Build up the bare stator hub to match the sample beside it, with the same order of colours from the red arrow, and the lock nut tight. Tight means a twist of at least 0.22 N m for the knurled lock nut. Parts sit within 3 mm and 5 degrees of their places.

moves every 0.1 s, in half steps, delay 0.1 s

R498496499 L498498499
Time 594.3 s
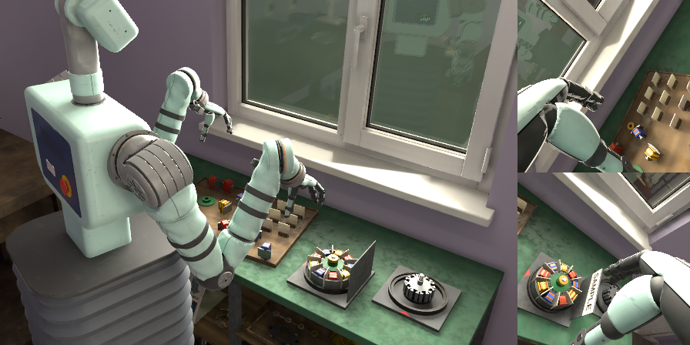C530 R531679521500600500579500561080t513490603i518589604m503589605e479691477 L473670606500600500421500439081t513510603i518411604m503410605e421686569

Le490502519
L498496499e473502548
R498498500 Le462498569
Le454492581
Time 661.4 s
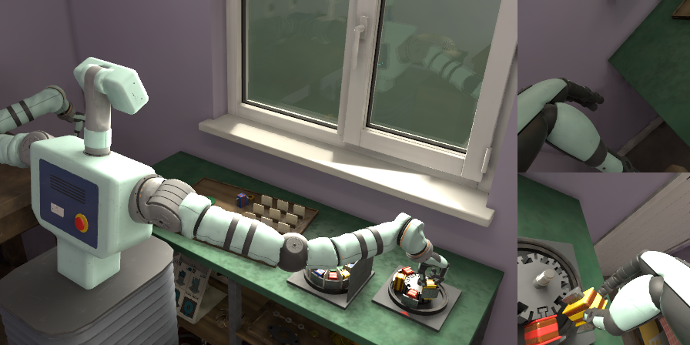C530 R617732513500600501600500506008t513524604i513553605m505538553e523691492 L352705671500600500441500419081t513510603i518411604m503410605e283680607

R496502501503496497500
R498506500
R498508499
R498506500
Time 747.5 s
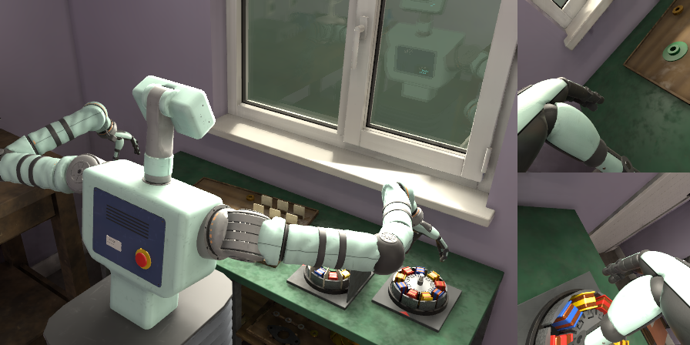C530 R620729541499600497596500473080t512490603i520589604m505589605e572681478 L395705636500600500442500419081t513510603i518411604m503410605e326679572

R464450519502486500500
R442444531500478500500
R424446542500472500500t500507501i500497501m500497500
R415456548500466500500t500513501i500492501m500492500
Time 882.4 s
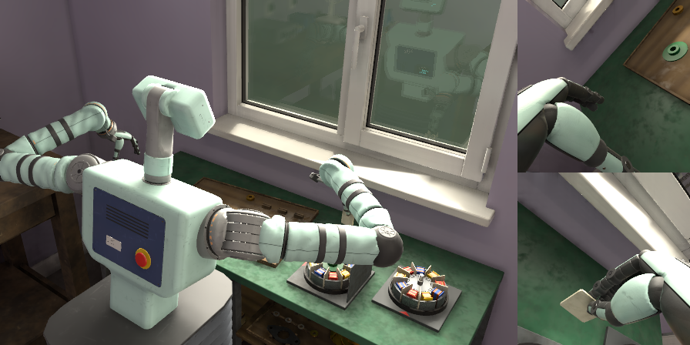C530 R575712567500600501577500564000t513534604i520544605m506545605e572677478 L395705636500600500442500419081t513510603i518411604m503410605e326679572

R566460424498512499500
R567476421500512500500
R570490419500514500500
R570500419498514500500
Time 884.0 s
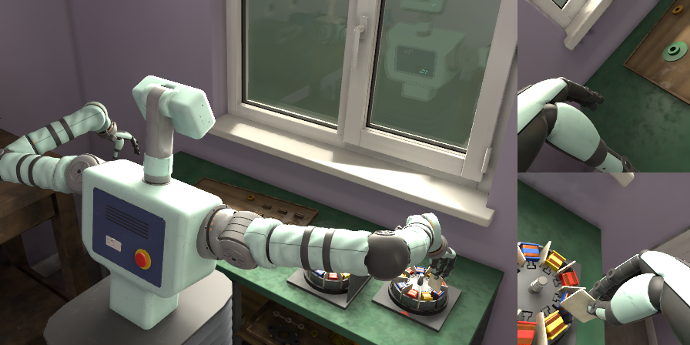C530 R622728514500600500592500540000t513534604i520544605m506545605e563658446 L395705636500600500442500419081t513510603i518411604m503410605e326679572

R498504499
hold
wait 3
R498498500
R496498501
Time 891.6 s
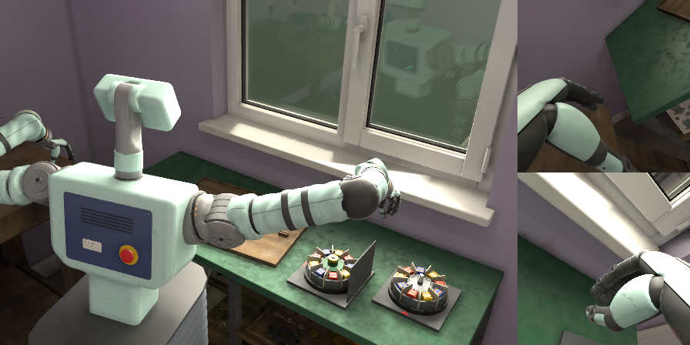C530 R597711564505600506581492558010t513528604i520551606m506551605e554646480 L347705623500600500465500406081t513510603i518411604m503410605e297679543

R486510520503494505500
R479520538504488509500
R466530560505482513500
R449536583508476516500e525580541
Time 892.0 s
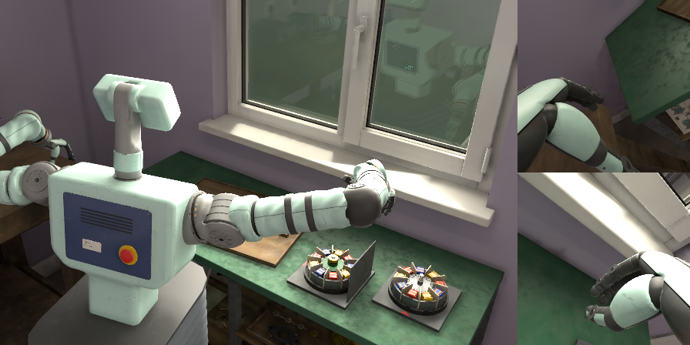C530 R592716573498600509576496565010t513528604i520551606m506551605e558656483 L346705623500600500465500406081t513510603i518411604m503410605e297679543

R427536605509470518500e520580565
R400530628509462518500
R371520645511452518500
R340506653512444516500
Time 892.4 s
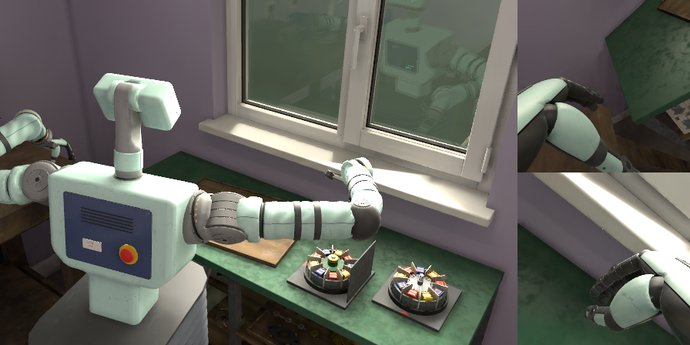C530 R571723600481597511555501584010t513528604i520551606m506551605e561676502 L347705623500600500465500406081t513510603i518411604m503410605e297679542

R314494656511438510500
R294486648507434504500e449546659
R277478632505430497500e429520662
R270470609505428488500e413502654
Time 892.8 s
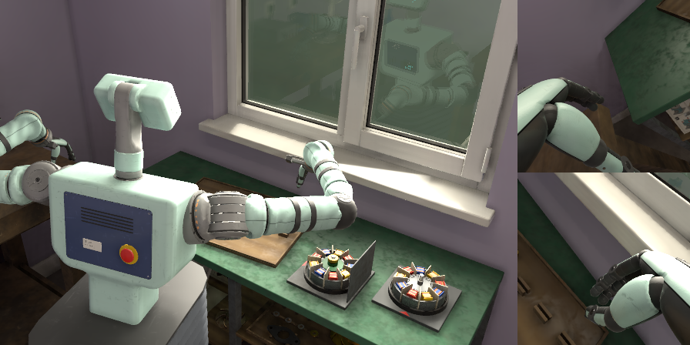C530 R527722633473596503508499600010t513528604i520551606m506551605e550686535 L346706623500600500465499406081t513510603i518411604m503410605e297679542

R271462584506430484500e399486639
R283460556507434480500e393474617
R306460534509440477500e394468595
R337466516509450479500e404468571
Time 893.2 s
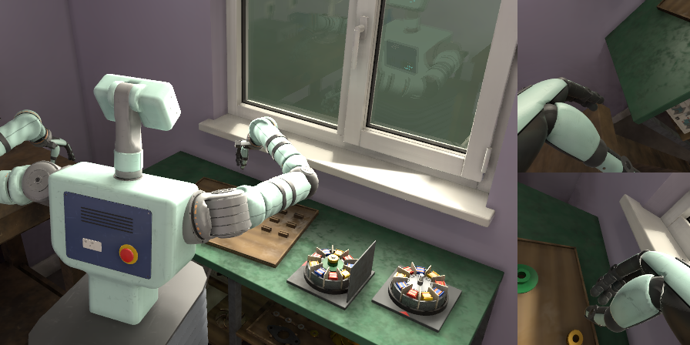C530 R480714647488599497459498591010t513528604i520551606m506551605e528681561 L346706623500600500465500406081t513510603i518411604m503410605e297679542

R371472503508460482500e420472551
R406480497507470486500e438478534
R445486495504482493500
R481492497
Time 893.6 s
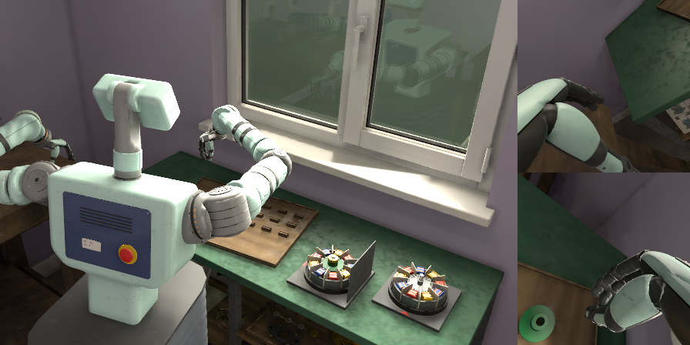C530 R459710647500600500438500579010t513528604i520551606m506551605e515675569 L346706623500600500465500406081t513510603i518411604m503410605e297679542

R499496496
R501496498500500500500
hold
R501500498t500498501i500501500m500502500
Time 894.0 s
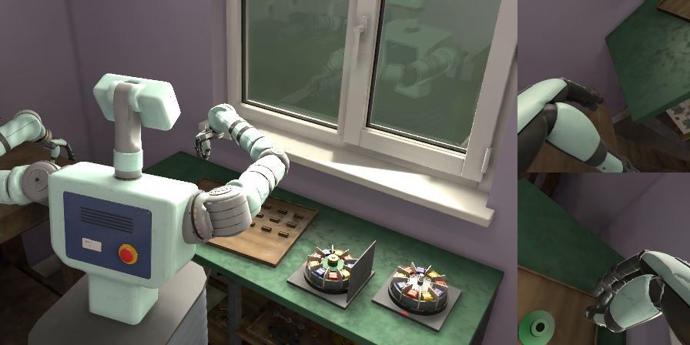C530 R458710647500600500438500578010t513528604i520551606m506551605e514675570 L346706623500600500465500406081t513510603i518411604m503410605e297679542

R501518496t500492501i500507500m500508500
R503540495t500487500i500513500m500513500
R501550498t500485500i500515500m500515500
R501554498
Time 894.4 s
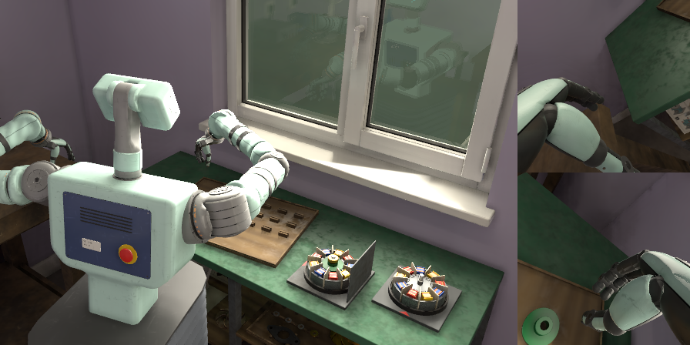C530 R458718647500600499438500579033t513517605i520563606m506563605e514680569 L346706623500600500465500406081t513510603i518411604m503410605e297679542

R501554496502500500500
R501552496
R501552496
R501554498
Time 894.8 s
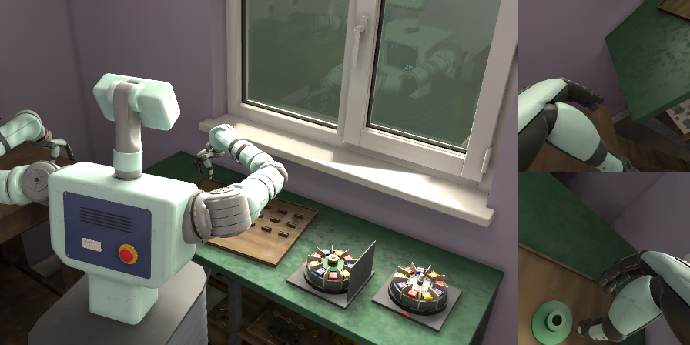C530 R458730647500600500438500578044t513511605i520568606m506568605e513687568 L346706623500600500465500406081t513510603i518411604m503410605e297679542

R501554498
R501552496
R501534496
hold
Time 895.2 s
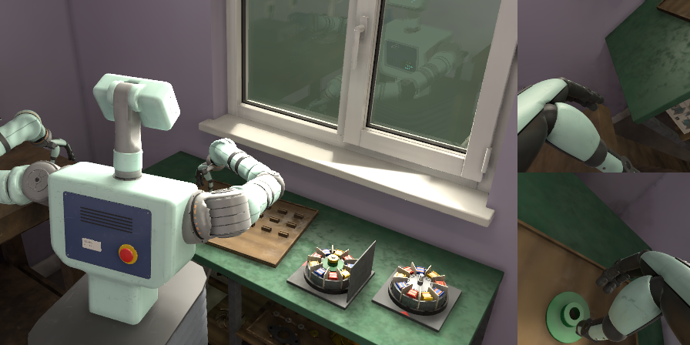C530 R459741647500600500438500578044t513511605i520568606m506568605e511693567 L346706623500600500465500406081t513510603i518411604m503410605e297679542

hold
R501496498
R501498498
R503512497
R505528495
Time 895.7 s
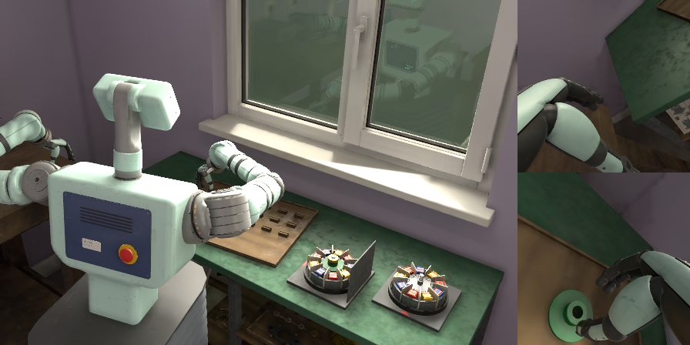C530 R459742647500600500438500578044t513511605i520568606m506568605e511694567 L346706623500600500465500406081t513510603i518411604m503410605e297679542

R503534495
R501532498t500503500i500499500m500498500
R501522498t500504500
R501514498t501509499i500497499m499496499
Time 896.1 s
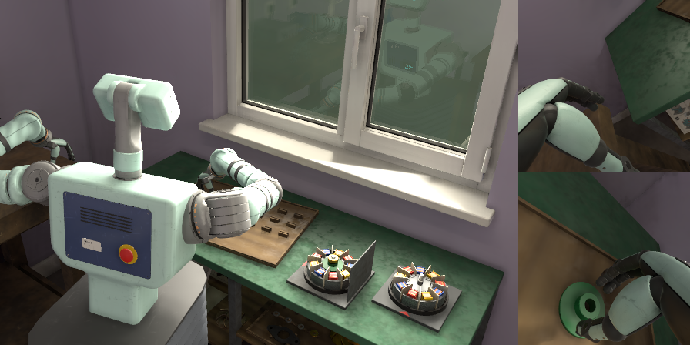C530 R459750647500600500438500578043t513512605i520568606m506567605e509697566 L346706623500600500465500406081t513510603i518411604m503410605e297679542

R501506496500498500500t500504500i500497500m500496500
Rt500504500i500495500m500495500
Rt500503500i500495500m500496500
Rt500504500i500495500m500495500
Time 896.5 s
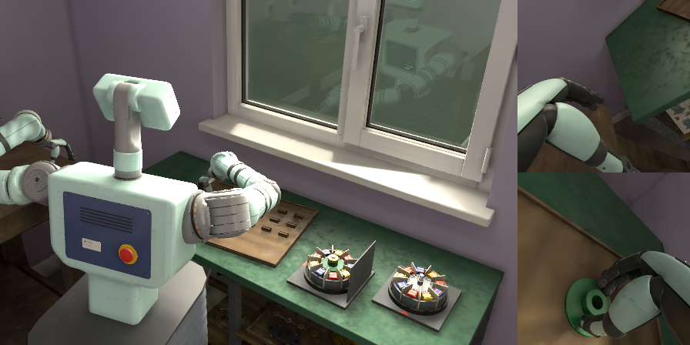C530 R459751647500600500437500578032t513518605i520563605m506562605e509698566 L346706623500600500465500406081t513510603i518411604m503410605e297679542

Rt500504500i500495500m500495500
Rt500504500i500495500m500495500
Rt500504500i500495500m500501500
Rt500502500i500499500m500499500
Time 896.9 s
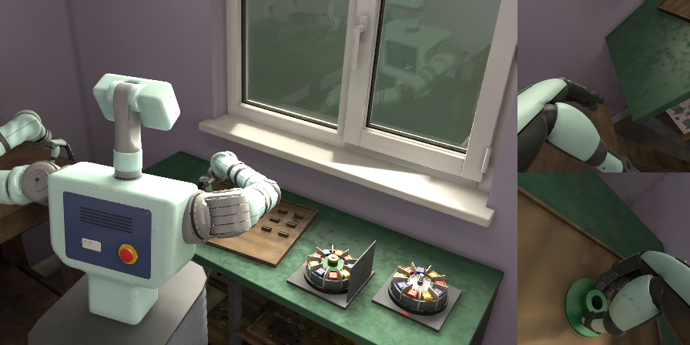C530 R459751647500600500437500578025t513520605i520558606m506559605e509698566 L346706623500600500465500406081t513510603i518411604m503410605e297679542

R501496498t500509498i500497499m500496499
R501486498t501512496i499495498m500493498
R500468498500502502500t501510497i499496499m500495498
R500444498t501511497i499495499m500494498
R501424496
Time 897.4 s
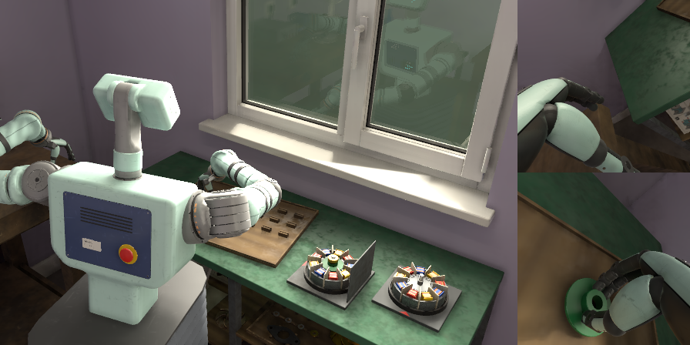C530 R459747647500600500438500579023t513522604i520558605m506558605e511695566 L346706623500600500465500406081t513510603i518411604m503410605e297679542

R510424489500504500500e526458504
R520432483500512500500t500512497i500494499
R526438479500514500500t500514496m499493497
R526440479500516500500t501515496i499493498
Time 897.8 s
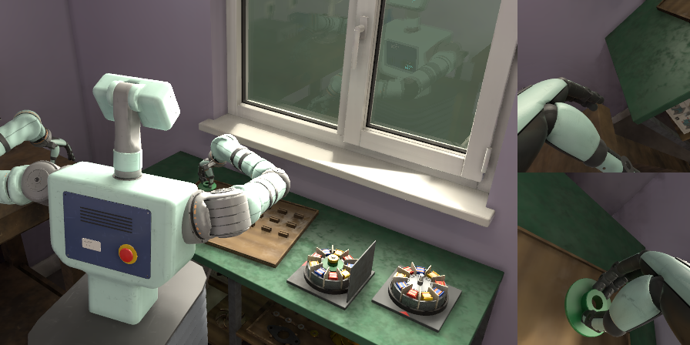C530 R462732645500600501443499582023t513522604i520557605m506558605e519687565 L346706623500600500465500406081t513510603i518411604m503410605e297679542

R534450473500522500500
R547464464500528500500m500493498
R555478455498532500500
R560490452498536500500
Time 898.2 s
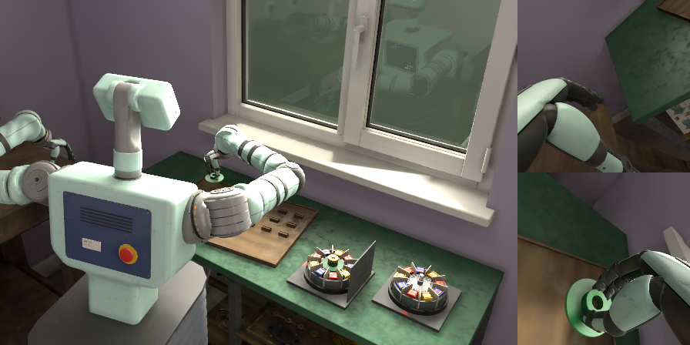C530 R470723639500600501459499591022t513522604i520557605m505558605e530682560 L346706623500600500465500406081t513510603i518411604m503410605e297679542

R562498452498538500500
R562500452498538500500
R564498451500538498500
R562498452500538498500
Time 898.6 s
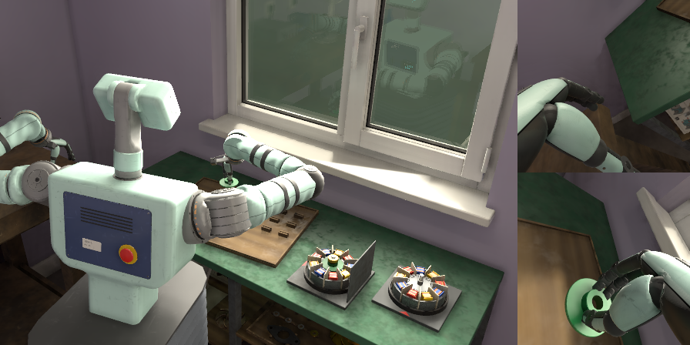C530 R483722628500600501486499599022t513522604i520557605m505558605e541680550 L346706623500600500465500406081t513510603i518411604m503410605e297679542

R562498452498538500500
R562498452498538500500
R564500451498538500500
R564500451498538499500
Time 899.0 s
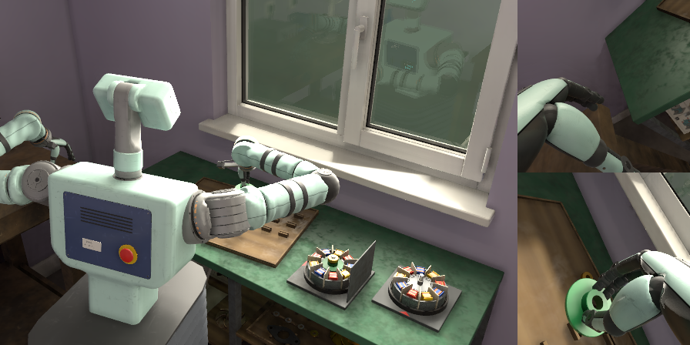C530 R497722618500600501515499599022t513522604i520557605m505558605e549677541 L346706623500600500465500406081t513510603i518411604m503410605e297679542

R562498452498538499500
R562498452498538500500
R562500452500538500500
R564500451500540498500
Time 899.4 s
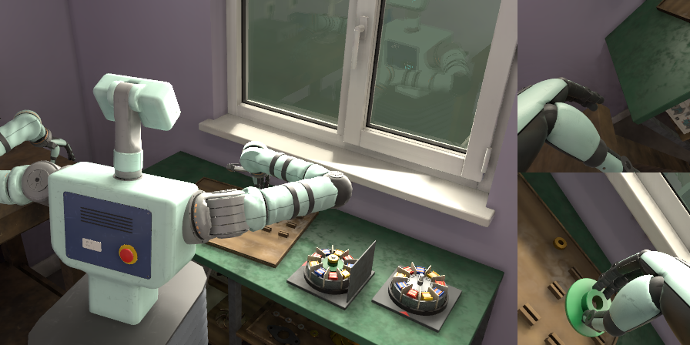C530 R510722608500600501542499591022t513522604i520557605m505558605e554673531 L346706623500600500465500406081t513510603i518411604m503410605e297679542

R564498451498540499500
R562498452498538500500
R562500452498538500500
R562500452498538499500
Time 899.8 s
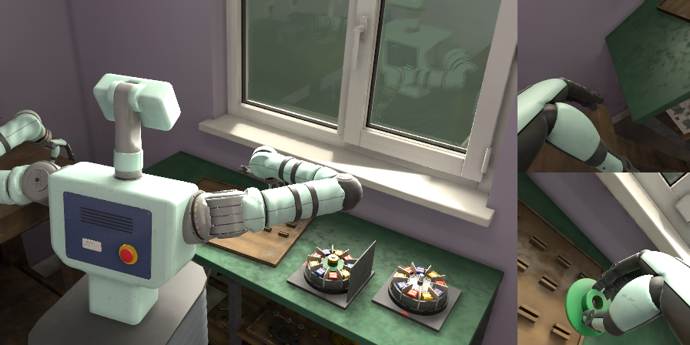C530 R524722598500600501567499575022t513522604i520557605m505558605e558669522 L346706623500600500465500406081t513510603i518411604m503410605e297679542

R562498452498538499500
R565498453498538499500
R562498452500540500500
R562498452500540500500
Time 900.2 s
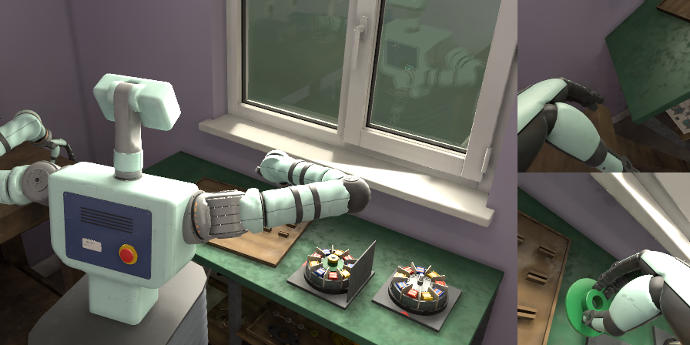C530 R538722588500600500585500552022t513522604i520557605m505558605e560665513 L346705623500600500465500406081t513510603i518411604m503410605e297679542

R562498452498538499500
R560498452498538499500
R560498452500538500500
R562498452500538500500
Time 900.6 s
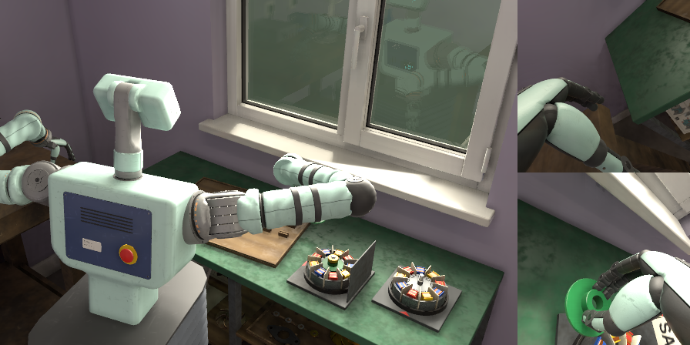C530 R551722577500600500597500525022t513522604i520557605m505558605e561661504 L346705623500600500465500406081t513510603i518411604m503410605e297679542

R562496452500538498500
R560496452500538498500
R559486454500536500500
R557474457500536500500
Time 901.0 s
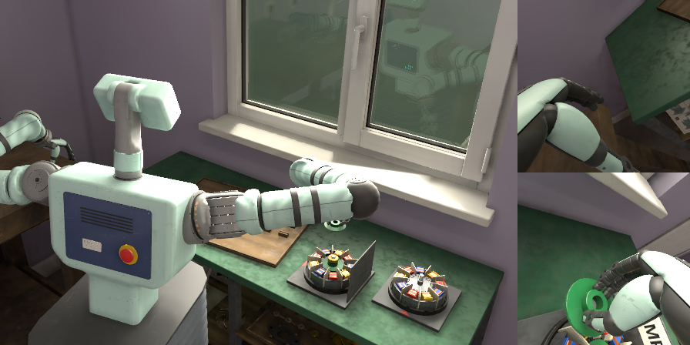C530 R564722567500600500600500497022t513522604i520557605m505558605e560657497 L346705623500600500465500406081t513510603i518411604m503410605e297679542

R555466457498534500500
R553462458498532499500
R555470455500534498500
R558480453500536500500
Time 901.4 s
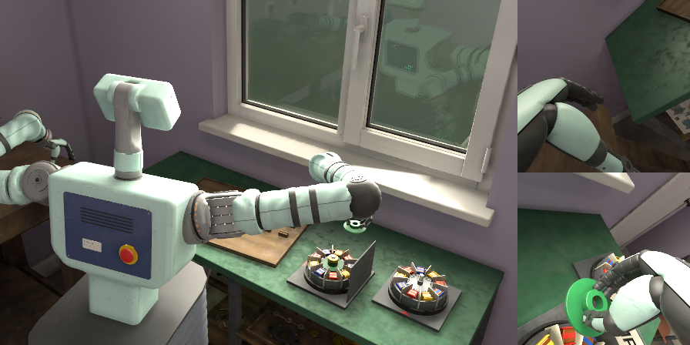C530 R577715558500600500596500471022t513522604i520557605m505558605e559653491 L346705623500600500465500406081t513510603i518411604m503410605e297679542

R560490452500538500500
R560496452500538498500
R560498452500538498500
R560498452500538498500
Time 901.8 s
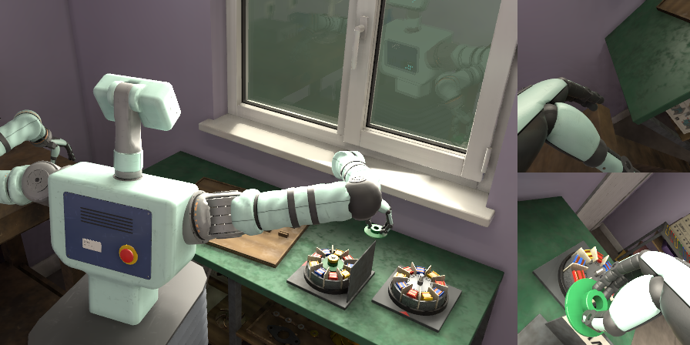C530 R590714548500600500583500445022t513522604i520557605m505558605e558652489 L346705623500600500465500406081t513510603i518411604m503410605e297679542

R559506454500536498500
R555518455500536500500
R553528456500534500500
R551532458500532498500
